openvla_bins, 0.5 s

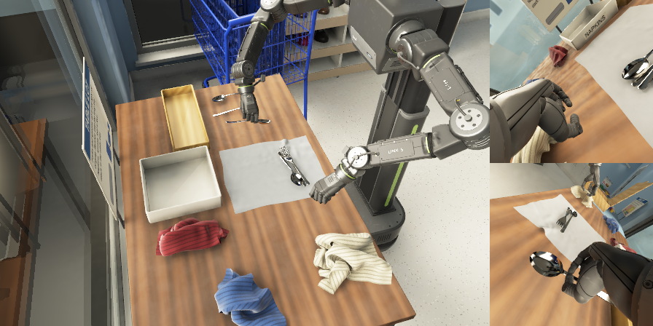R 34 -164 1578, 3 67 74, 24 72 -66, 0, tips 15 30 90, 16 44 91, 6 37 55, -8 35 48, -18 35 44. L 248 113 1281, 3 67 74, 97 -21 15, 8, tips 15 -25 90, 15 -54 92, 6 -37 62, -8 -34 55, -18 -32 50. Base. Camera 1906, -3 -67 -74

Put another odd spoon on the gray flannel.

149 154 103 130 170 173 0 128 128 128 128 128 128 128 128 128 128 128 128 128 128 128 128 128 128 128 128 128 25 128 128 128 128 128 128 128 128 128 128 128 128 128 128 128 128 128 128
